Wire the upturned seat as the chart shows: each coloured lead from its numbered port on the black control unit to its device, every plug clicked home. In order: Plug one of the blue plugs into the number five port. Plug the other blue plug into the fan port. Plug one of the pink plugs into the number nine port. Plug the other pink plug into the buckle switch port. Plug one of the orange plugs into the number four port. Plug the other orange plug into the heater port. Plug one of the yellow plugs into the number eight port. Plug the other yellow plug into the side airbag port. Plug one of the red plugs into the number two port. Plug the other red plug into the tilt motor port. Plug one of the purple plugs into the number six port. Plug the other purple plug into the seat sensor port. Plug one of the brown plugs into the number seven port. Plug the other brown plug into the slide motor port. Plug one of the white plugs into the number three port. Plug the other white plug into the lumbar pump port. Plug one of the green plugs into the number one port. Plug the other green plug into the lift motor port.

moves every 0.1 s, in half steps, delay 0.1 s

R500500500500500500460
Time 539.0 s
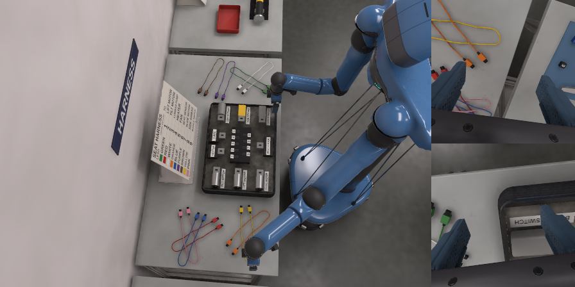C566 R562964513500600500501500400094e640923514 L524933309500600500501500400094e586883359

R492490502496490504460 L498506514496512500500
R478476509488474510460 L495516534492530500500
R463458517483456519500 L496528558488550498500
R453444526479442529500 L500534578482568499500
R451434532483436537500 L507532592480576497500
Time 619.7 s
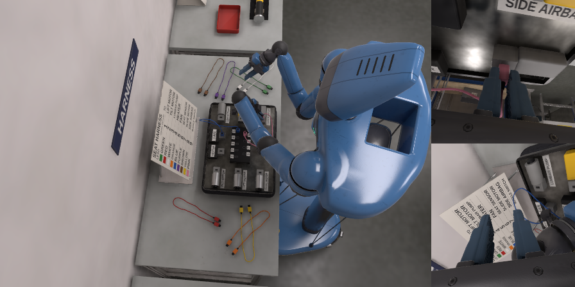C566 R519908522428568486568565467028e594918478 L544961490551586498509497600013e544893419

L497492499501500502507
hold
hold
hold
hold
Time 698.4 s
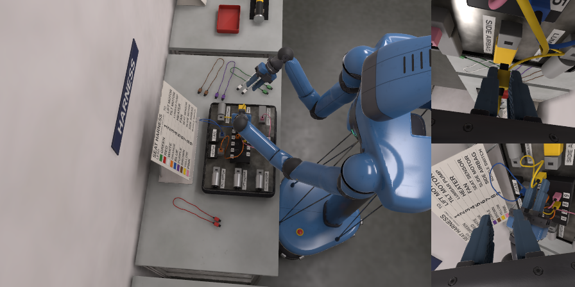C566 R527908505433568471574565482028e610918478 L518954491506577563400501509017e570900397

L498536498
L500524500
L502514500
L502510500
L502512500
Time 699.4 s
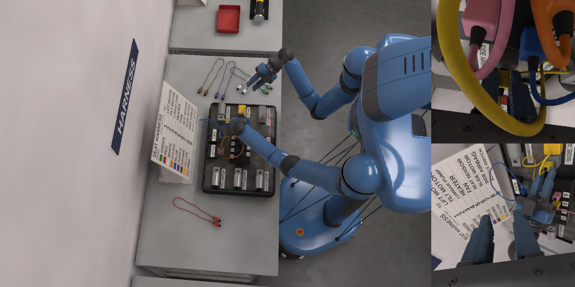C566 R528908505433568471574565482028e611918478 L518963491506577564400500509017e568898399

hold
hold
L502512500
L502504500496500499510
L502502500496500499507
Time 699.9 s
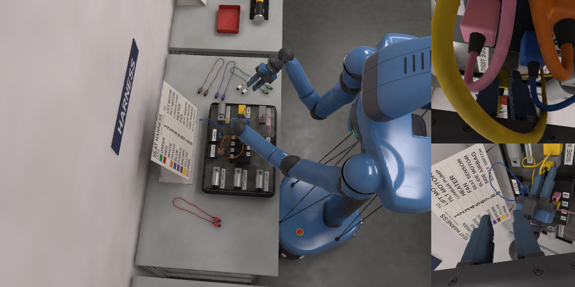C566 R527908505433568471574565482028e611918478 L518963491506577563400501509017e569898399

hold
hold
hold
hold
L500496498
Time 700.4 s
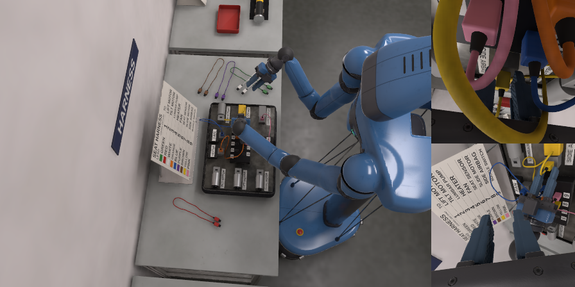C566 R527908505433568471574565482028e610918478 L518963491506578562400501509024e568898399

L497472482
L496442464
L497416448
L495404434498498500500
L489414417489494496500
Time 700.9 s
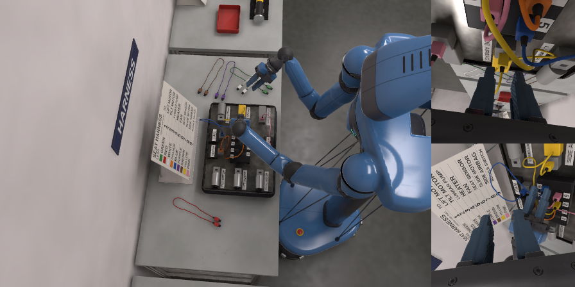C566 R527908505433568471574565482028e610918478 L517946480505579562400500508024e573905391

L485434401481490493530
L478468388476486492500
L475496379474482492500
L476512372475476494500
L475516370473472497500
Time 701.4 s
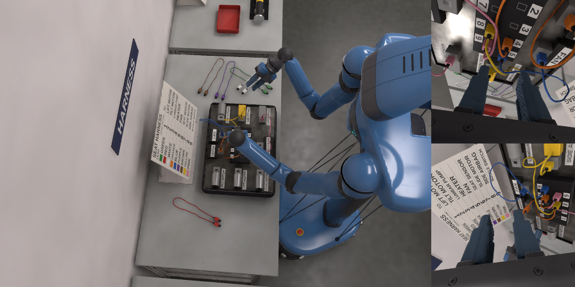C566 R527908505433568471574565482028e610918478 L511938449502589545401506492052e574909381

L475518370474470501500
L473516371474466503500
L473518371472460505500
L473518371473456507500
L473518369470454505500
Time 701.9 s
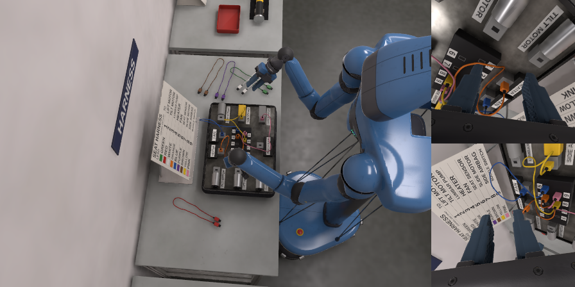C566 R527908505433568471574565482028e610918478 L503943414488597520410497457054e579913371

L473520369470452503500
L473526371467450500500
L475532370466450494500
L476536376467454484500
L478538388467460471500
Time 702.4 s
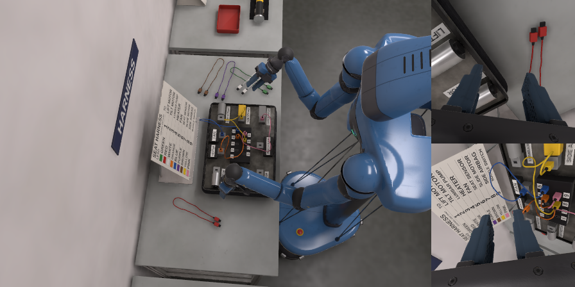C566 R527908505433568471574565482028e610918478 L497951378492599485436483425054e576913366

L482540412471470462500
L487538437478480455500
L494524467486488458500
L500510486491494463500
L501504496496498464500
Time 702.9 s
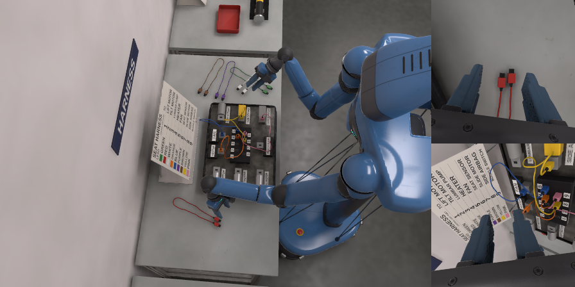C566 R527908505433568471574565482028e610918478 L494959364532589469445491417054e553899367

L500506498497500470500
L502510500499500480500
L504510499500500488500
hold
hold
